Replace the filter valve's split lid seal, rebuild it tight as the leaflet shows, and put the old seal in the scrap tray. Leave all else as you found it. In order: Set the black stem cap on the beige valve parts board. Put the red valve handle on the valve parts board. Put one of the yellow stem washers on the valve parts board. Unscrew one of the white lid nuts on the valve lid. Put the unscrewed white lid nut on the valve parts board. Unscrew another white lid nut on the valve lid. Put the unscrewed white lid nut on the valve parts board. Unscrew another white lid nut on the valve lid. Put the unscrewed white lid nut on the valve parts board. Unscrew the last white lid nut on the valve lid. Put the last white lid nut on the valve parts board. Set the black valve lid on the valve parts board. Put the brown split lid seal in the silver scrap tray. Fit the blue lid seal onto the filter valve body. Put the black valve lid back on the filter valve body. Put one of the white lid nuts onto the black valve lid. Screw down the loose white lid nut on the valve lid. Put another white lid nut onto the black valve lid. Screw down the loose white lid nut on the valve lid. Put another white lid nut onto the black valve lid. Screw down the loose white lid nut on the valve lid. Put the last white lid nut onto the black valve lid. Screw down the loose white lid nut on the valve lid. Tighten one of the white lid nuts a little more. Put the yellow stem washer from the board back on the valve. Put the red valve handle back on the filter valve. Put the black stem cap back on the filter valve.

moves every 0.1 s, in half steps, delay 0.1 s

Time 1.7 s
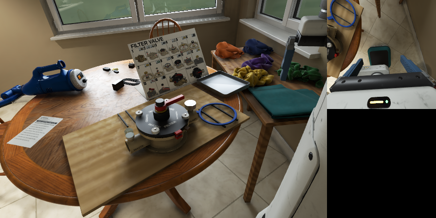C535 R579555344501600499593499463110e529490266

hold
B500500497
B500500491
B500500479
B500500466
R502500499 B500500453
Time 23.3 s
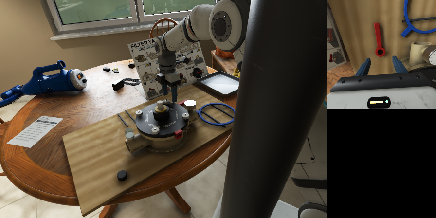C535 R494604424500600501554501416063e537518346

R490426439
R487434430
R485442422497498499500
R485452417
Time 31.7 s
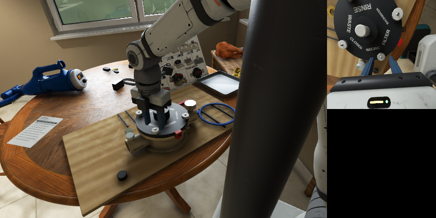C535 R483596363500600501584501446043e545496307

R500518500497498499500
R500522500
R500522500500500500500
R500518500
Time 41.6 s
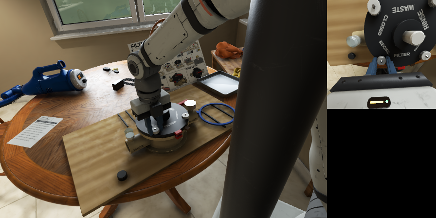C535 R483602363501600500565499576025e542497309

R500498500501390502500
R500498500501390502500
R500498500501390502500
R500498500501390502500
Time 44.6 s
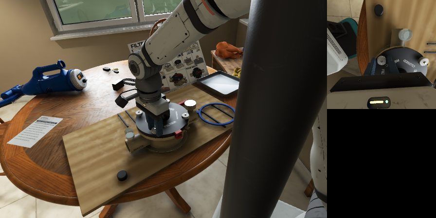C535 R483602363500600501453500588033e542497309

R500500500498610501500
R500498500500612500500
R500498500499612498500
R500500500499610498500
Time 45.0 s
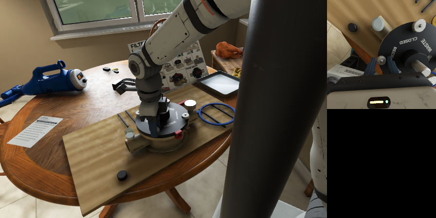C535 R483602363500600500544500590033e542497309

R500500500500610500500
R499500498500610500500
R499500498500610500500
R500500500500610500500
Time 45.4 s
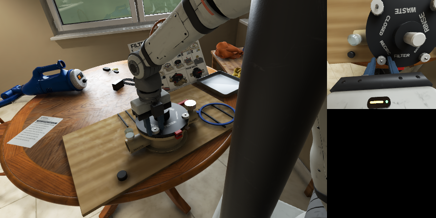C535 R483602363500600500593500538033e542497309

R500500500498610501500
R500500500498610501500
R501500502500610500500
R500498500500610500500
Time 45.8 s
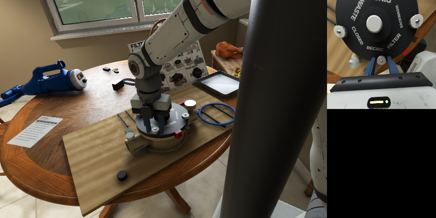C535 R483602363500600500590500457033e542497309

R500498500500610500500
R500500500500610500500
R500500500498610501500
R502500499498610501500
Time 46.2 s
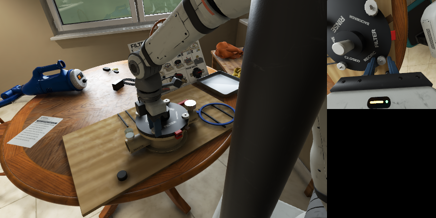C535 R483602363500600500528500404033e543497309

R500500500499610498500
R500500500499604498500
R500500500500564500500
R500498500500522500500
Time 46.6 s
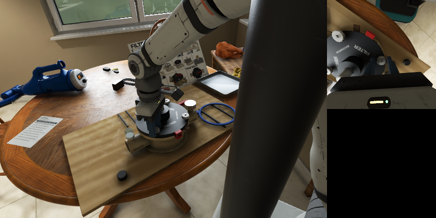C535 R483602363500600500453500411033e543497309

R500498500
R500500500500500500480
hold
hold
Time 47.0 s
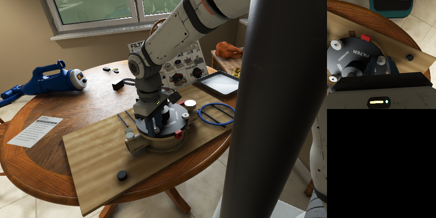C535 R483602363500600500450500413029e543497309

hold
hold
hold
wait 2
R500500500500454500500
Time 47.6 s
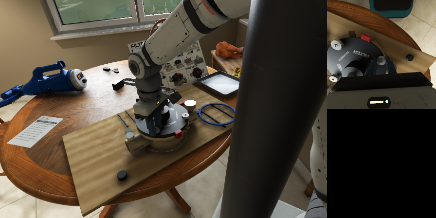C535 R483602363500600500454500411025e543497309

R500500500500406500500
R500500500501390502500
R500500500501390502500
R500500500501390502500
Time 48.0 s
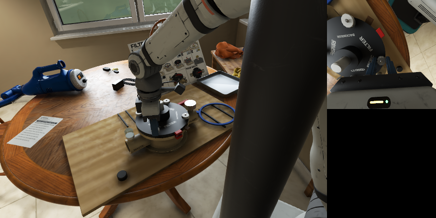C535 R483602363500600499523500403025e543497309

R500500500503390501500
R500500500503390501500
R500500500501390502500
R500500500501390502500
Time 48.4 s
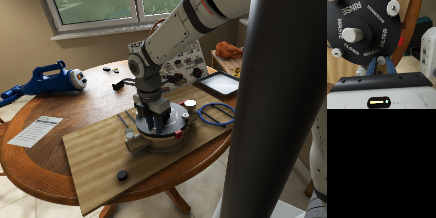C535 R483602363500600499592499461025e542497309

R500500500501390502500
R500500500501388502500
R502500499501388502500
R502500499501390502500
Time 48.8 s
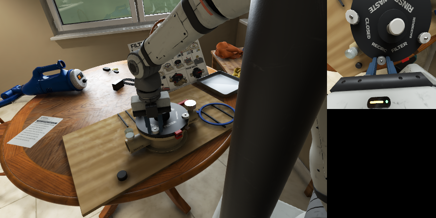C535 R483602363501600500594499533025e542497309

R502500499501390502500
R502500499501390502500
R502500499500390500500
R502500499500390500500
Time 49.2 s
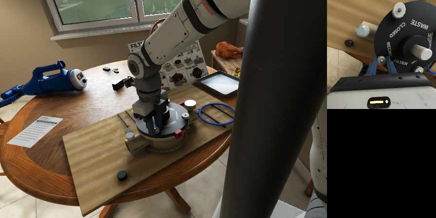C535 R483602363500600500539500592025e542497309

R502500499500390500500
R502500499500390500500
R502500499500390500500
R502500499500390500500
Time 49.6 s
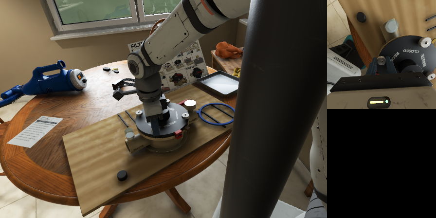C535 R483602363500600500449500586025e542497309

R502500499501388502500
R500500500501388502500
R500500500501390502500
R500500500501390502500
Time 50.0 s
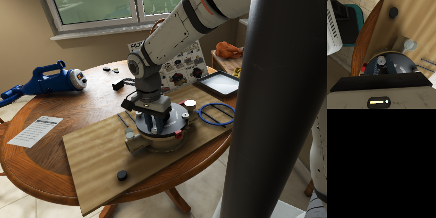C535 R483602363501600500404501530025e542497309

R500500500501390502500
R500500500501390502500
R500500500501398502514
R500500500501436502508
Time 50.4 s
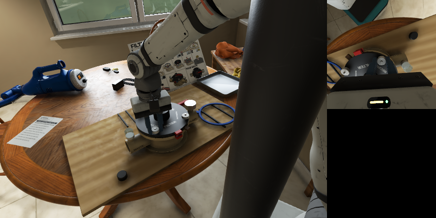C535 R483602363501600500416501446032e542497309

R500500500501476502500
hold
hold
hold
R500500500498548501500
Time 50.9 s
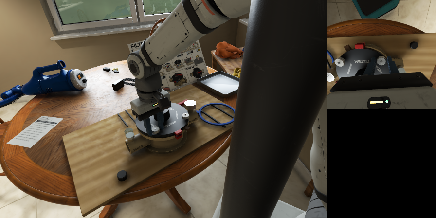C535 R483602363500600500418500442033e543497309

R500500500498594501500
R500500500500610500500
R500500500500610500500
R500500500499610498500
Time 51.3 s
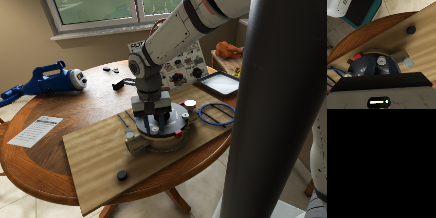C535 R483602363500600500401500515033e543497309

R500500500499610498500
R500500500500610500500
R502498499500610500500
R500498500498610501500
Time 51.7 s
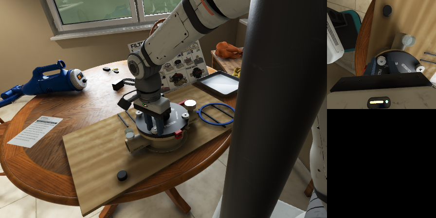C535 R483602363500600500444500583033e543497309

R500500500498610501500
R500500500499610498500
R500500500499610498500
R500500500500610500500
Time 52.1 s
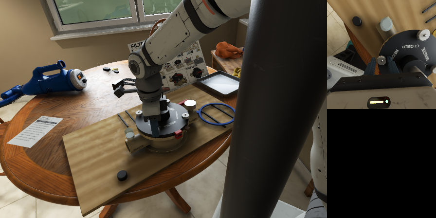C535 R483602363500600500524500597033e542497309

R500500500500610500500
R500500500498610501500
R500500500498610501500
R502498499499612498500
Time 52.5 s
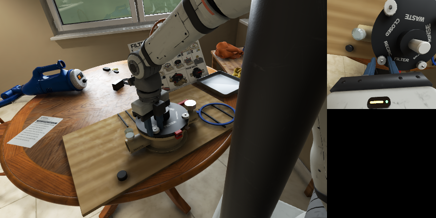C535 R483602363500600500583500556033e543497309

R500498500499612498500
R498500501500610500500
R500500500500610500500
R500500500498610501500
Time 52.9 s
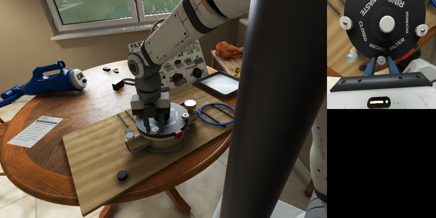C535 R483602363500600500594500466033e542497309

R500500500498610501500
R500500500500610500500
R500500500500610500500
R500500500500610500500
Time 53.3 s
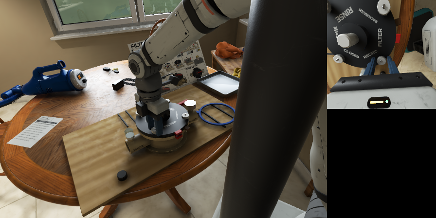C535 R483602363500600500538500408033e543497309

R502500499499610498500
R500500500499610498500
R500500500500602500500
R500500500500564500500
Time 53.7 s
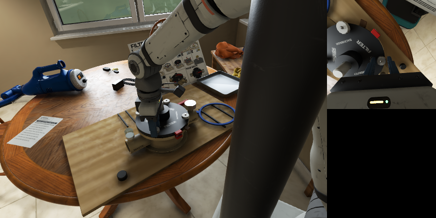C535 R483602363500600500459500409033e543497309

R500498500500524500500
hold
R500500500500498500480
hold
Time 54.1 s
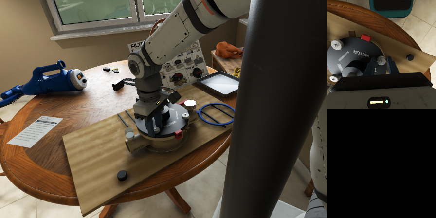C535 R483602363500600500450500414033e543497309

R500500500500500500500
hold
hold
hold
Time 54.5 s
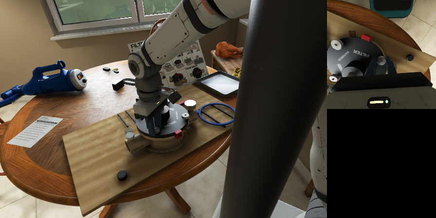C535 R483602363500600500450500413024e542497309

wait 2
R500498500500454500500
R500498500500408500500
R500498500501390502500
R500498500501390502500
